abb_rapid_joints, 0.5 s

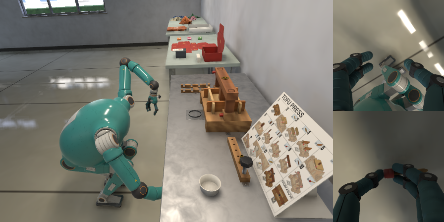R joints 71 35 -40 59 46 -67 46, 545 -209 59, -8 4 -100, 95 -29 -8, 13, tips 0 -15 145, 12 14 146, -12 15 146. L joints 77 147 -31 144 -48 68 -12, 341 331 565, -16 0 -99, 70 -71 -12, 56, tips 0 37 146, 12 -36 147, -12 -36 146. Torso joints 21. Base. Camera 568 -1113 1418, -6 86 -51, 100 4 -5
T_ROB_R: MoveAbsJ [71.3,34.6,-39.9,58.6,45.5,-67.3,46.3], vmax, fine, tool0;
T_ROB_R: g_MoveTo 13.1;
T_ROB_R: Set_thumb [0.0,-15.3,144.9];
T_ROB_R: Set_index [11.5,14.5,146.2];
T_ROB_R: Set_middle [-11.5,15.2,146.4];
T_ROB_L: MoveAbsJ [76.8,146.7,-31.3,143.8,-48.5,67.7,-11.8], vmax, fine, tool0;
T_ROB_L: g_MoveTo 55.9;
T_ROB_L: Set_thumb [0.0,36.9,145.6];
T_ROB_L: Set_index [11.5,-35.9,146.8];
T_ROB_L: Set_middle [-11.5,-36.1,146.4];
Set_torso [21.3];
Set_base [0.0,0.0,0.0];

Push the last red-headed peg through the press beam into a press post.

T_ROB_R: MoveAbsJ [67.8,38.4,-39.3,67.8,45.2,-69.8,48.7], vmax, fine, tool0;
T_ROB_R: g_MoveTo 0.0;
T_ROB_R: Set_thumb [0.0,-7.9,141.9];
T_ROB_R: Set_index [11.5,9.4,144.3];
T_ROB_R: Set_middle [-11.5,9.3,144.2];
T_ROB_L: g_MoveTo 56.2;
T_ROB_L: Set_thumb [0.0,37.8,145.6];
T_ROB_L: Set_index [11.5,-36.0,146.8];
T_ROB_L: Set_middle [-11.5,-35.8,146.4];
Set_base [-0.1,0.0,0.0];
